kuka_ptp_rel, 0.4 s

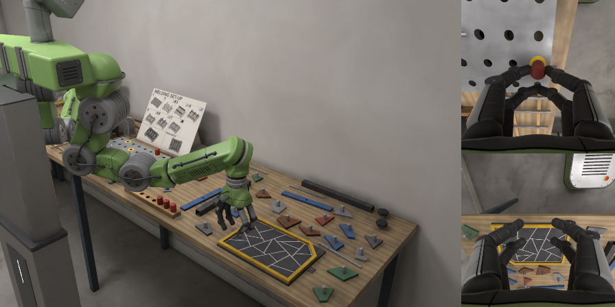R joints 59 -29 93 50 119 149 -31, 276 -523 157, 0 0 -100, 0 100 0, 44, tips 18 -30 146, 18 30 147, -18 30 147, -18 -30 147. L joints 50 2 56 47 49 -132 -2, 388 558 75, 0 0 -100, -100 2 0, 17, tips 18 16 146, 18 -17 145, -18 -5 141, -18 5 141. Torso joints 783. Base. Camera -521 -1189 873, 69 60 -41, 65 -76 0

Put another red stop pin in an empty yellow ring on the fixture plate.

R: GRIP(43.8)
L: PTP_REL {A1 0.08, A2 0.27, A3 -1.70, A4 0.24, A5 -1.37, A6 2.06, A7 -1.45}
L: GRIP(2.1)
